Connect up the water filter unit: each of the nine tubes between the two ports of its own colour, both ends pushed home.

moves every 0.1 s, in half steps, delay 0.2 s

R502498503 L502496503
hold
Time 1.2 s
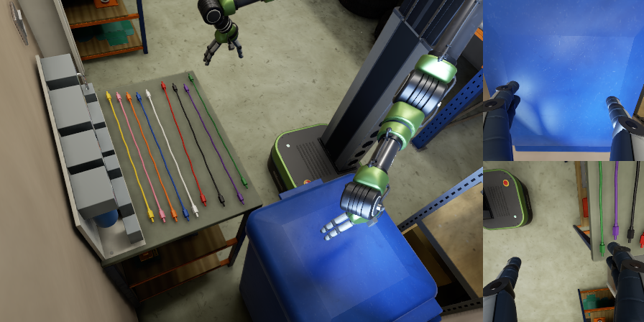C557 R516738514500600500407500463126t500425646i512574647m488574647e576651537 L614728338500600500593500537126t500575645i512426647m488426647e643651403

hold
hold
hold
hold
L501498504
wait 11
Rt500501500i500499500m500499500 L500496503498500501500t500499500i500501500m500501500
R505504506500500503500t500509500i500491500m500491500 L493494501495500504500t500491500i500509500m500509500
R507510509498500504500t500512500i500488500m500488500 L482490499489502506500t500488500i500512500m500512500
R511524517499500508500t500511500i500489500m500489500 L462482497481502512500t500489500i500511500m500511500
R513534523499502511500t500510499i500490499m500490499 L445474495472504517500t500489500i500511500m500511500
R519544531500502516500t500511500i500489500m500489500 L429462497466504522500t500489500i500511500m500511500
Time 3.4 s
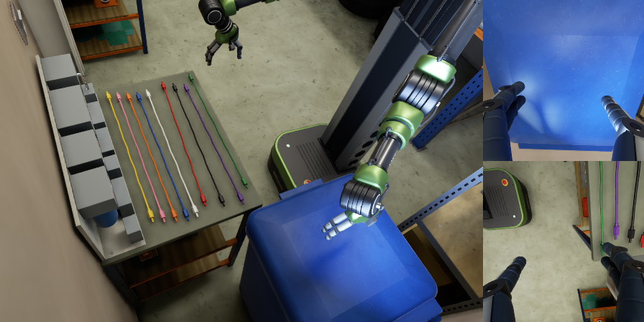C557 R517739515498600500407498463108t500436646i512562647m488562647e578653538 L611727337497600496593504536110t500564646i512437647m488437647e643653405

R523548535499502518500t500511500i500489500m500489500 L419452500461504525500t500489500i500511500m500511500
R528550539499502521500t500512500i500488500m500488500 L413444510459504529500t500489500i500511500m500511500
R532550541499502521500t500511497i500489496m500489496 L412438521459504532500t500489498i500511497m500511497
R536546543500502520500t500511493i500489492m500489492 L415432534460504537500t500489494i500511493m500511493
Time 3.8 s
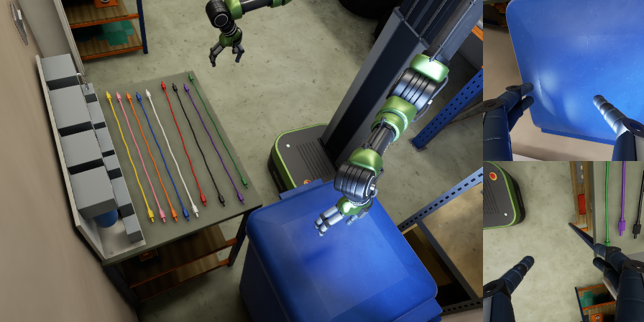C557 R520747520489599500407490464083t500449646i512549647m488549647e586661543 L599720336485596477592522531084t500551646i512450647m488450647e643659413

R540542545499502518500t500512486i500487485m500487485 L419428549461504538500t500488488i500512487m500512487
R543538545501500517500t500512486i500488487m500488487 L424428568464504538500t500488486i500512487m500512487
R547534544501500517500t500511491i500489492m500489492 L430432588468504540500t500489489i500511490m500511490
R552528543502500516500t500511496i500490497m500490497 L443446611474504538500t500490494i500510495m500510495
